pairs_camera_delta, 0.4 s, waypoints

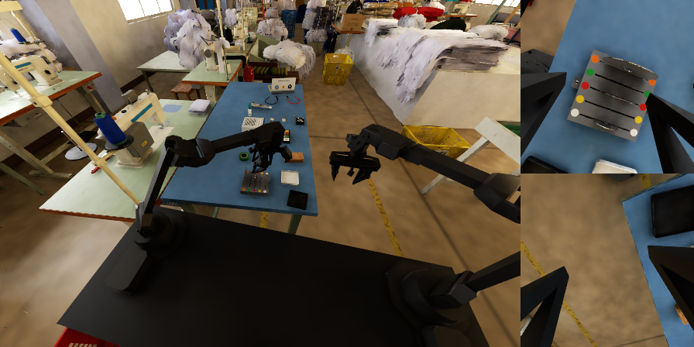R 311 22 642, 0 67 74, -97 -17 16, 66. L -26 -33 749, -43 60 68, -1 -75 66, 66. Camera 705, 0 -67 -74

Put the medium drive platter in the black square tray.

R: position x=-1 y=-1 z=+0 rotation rx=+0.2 ry=-0.2 rz=+0.1 | L: position x=-1 y=-2 z=+26 rotation rx=-1.3 ry=+3.6 rz=+7.0
